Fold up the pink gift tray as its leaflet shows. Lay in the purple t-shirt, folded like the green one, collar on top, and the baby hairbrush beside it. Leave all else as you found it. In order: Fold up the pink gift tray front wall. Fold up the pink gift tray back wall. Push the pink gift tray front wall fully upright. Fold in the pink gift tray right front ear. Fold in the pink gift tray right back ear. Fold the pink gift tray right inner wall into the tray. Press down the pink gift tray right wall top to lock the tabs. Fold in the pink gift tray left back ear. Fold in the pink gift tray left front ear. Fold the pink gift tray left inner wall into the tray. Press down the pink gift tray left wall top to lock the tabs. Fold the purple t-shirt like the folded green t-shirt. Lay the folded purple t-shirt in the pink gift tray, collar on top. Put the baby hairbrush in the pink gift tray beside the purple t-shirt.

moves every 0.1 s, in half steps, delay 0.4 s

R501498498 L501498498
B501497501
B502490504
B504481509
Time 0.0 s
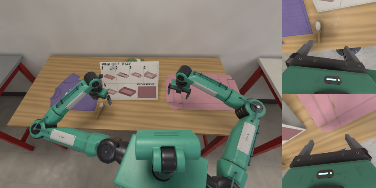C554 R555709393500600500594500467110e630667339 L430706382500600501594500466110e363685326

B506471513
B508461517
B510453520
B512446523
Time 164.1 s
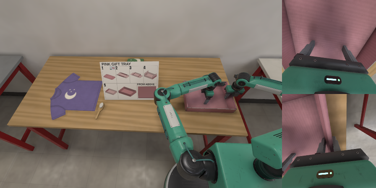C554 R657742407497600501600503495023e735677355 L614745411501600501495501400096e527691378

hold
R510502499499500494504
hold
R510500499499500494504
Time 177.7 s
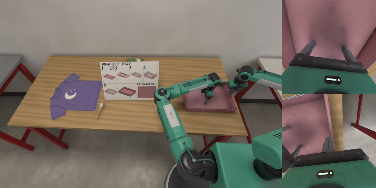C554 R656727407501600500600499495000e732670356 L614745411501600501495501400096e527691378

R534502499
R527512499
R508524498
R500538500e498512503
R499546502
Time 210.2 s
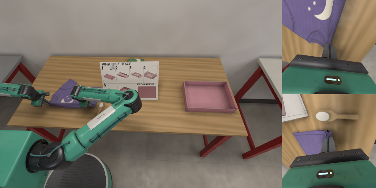C554 R398734392501598521495521402004e483658350 L316734396501598521495521402004e227653376

R500514464510500499500e508594469 L497512465509500501500
R497512465508500498500e507584471 L497512465507500500500
R497510465507500500500e500574471 L497512465507500500500
R499512466507500500500e501566469 L496514466507500500500
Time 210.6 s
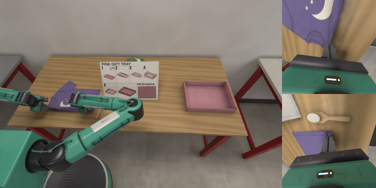C554 R397737385501596527496527404004e486672346 L315737389501596527495527404004e227654376

R499512466508500498500e499558473 L498512467507500500500
R500510471508500498500e497546476 L497510472507500500500
R500506478e498532482 L497506479
R499502487 L499502487503500499500
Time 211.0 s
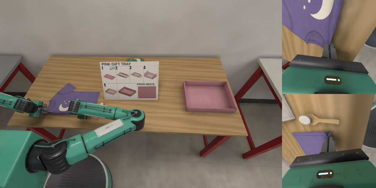C554 R397739378501594533496533406004e487690340 L315740381502595533495533406004e228656377

hold
hold
hold
hold
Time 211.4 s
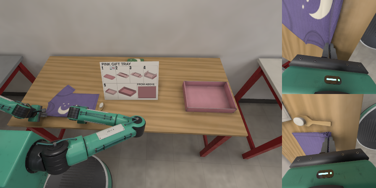C554 R397741372501593537496537407004e487700334 L315742376502593536495536407004e229659378

R498498499500500500516 L498498499500500500516
hold
hold
hold
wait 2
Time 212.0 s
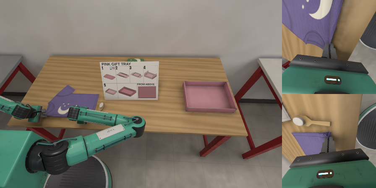C554 R397741372501593537496537407010e487700334 L315742376502593536495536407010e229660378

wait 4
R499500497
hold
hold
L499496497
R499494494 L499488487
R499492494 L497480479
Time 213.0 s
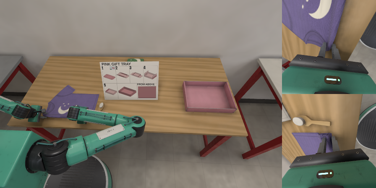C554 R397742372501593537496537407020e487700334 L315742376502593536495536407020e229659378

L499484483
L500492493
hold
hold
R499484502497500501524 L499484504497500501524
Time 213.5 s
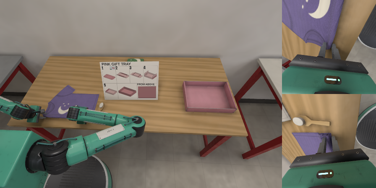C554 R397741372501593537496537407020e487700334 L315740374502593536495536407020e229659378

R498466506493500500500 L500468512494500501500
R498446513490500501500 L502452523490498501500
R498436525486502500500 L502444533484498502500
R500446540481502500500 L504452545480500501500
